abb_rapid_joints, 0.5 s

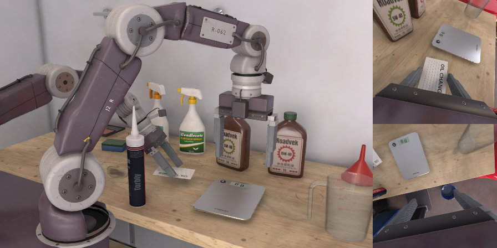R joints 34 20 83 0 77 -34, 379 -401 231, 0 0 -100, 0 -100 0, 110. L joints -14 61 62 47 46 -90, 588 -88 55, 18 -59 -79, -96 -28 -1, 76. Torso joints 695. Camera -381 -681 546, 83 47 -29, 49 -87 0
T_ROB_R: MoveAbsJ [34.0,20.3,83.0,0.0,76.8,-33.9], vmax, fine, tool0;
T_ROB_R: g_MoveTo 110.0;
T_ROB_L: MoveAbsJ [-14.2,61.0,62.1,47.4,45.8,-90.4], vmax, fine, tool0;
T_ROB_L: g_MoveTo 75.8;
Set_torso [694.9];

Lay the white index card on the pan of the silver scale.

T_ROB_R: MoveAbsJ [33.9,20.2,83.0,0.0,76.8,-33.9], vmax, fine, tool0;
T_ROB_L: MoveAbsJ [-28.1,54.0,56.7,27.7,40.1,-54.7], vmax, fine, tool0;
T_ROB_L: g_MoveTo 75.0;
